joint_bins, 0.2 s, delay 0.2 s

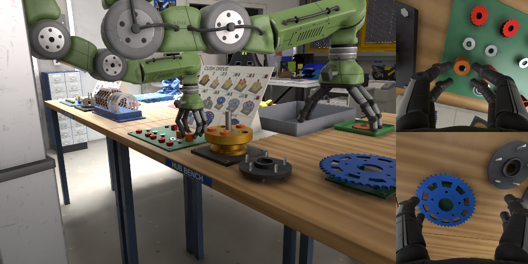R joints 27 -1 80 24 134 128 17, 506 -413 1002, 0 -1 -100, 0 100 -1, 126, tips 18 -85 140, 18 85 140, -18 85 140, -18 -85 140. L joints -9 2 52 41 38 -116 -36, 545 128 885, 0 0 -100, -12 99 0, 36, tips 19 26 146, 18 -26 147, -18 -26 147, -18 26 147. Torso joints 803. Base. Camera -272 -695 1183, 70 67 -25, 69 -72 -3

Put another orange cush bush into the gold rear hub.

128 128 128 128 128 128 128 255 128 128 128 128 128 128 128 128 128 128 128 128 128 128 128 128 128 128 128 44 128 125 128 128 130 128 128 131 128 128 125 128 128 128 128 128
